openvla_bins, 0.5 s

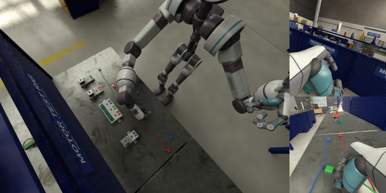R 11 143 1115, 45 16 88, 33 88 -33, 0, tips 26 48 133, 28 63 136, 9 56 77. L 445 87 580, -85 30 43, 3 -78 62, 17, tips 24 -32 133, 26 -85 135, 9 -55 93. Base. Camera 1969, 8 -38 -92

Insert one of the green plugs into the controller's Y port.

128 127 126 128 128 128 0 128 128 128 128 128 128 128 128 129 128 128 128 128 128 128 37 128 128 128 128 128 128 128 128 128 128 128 128
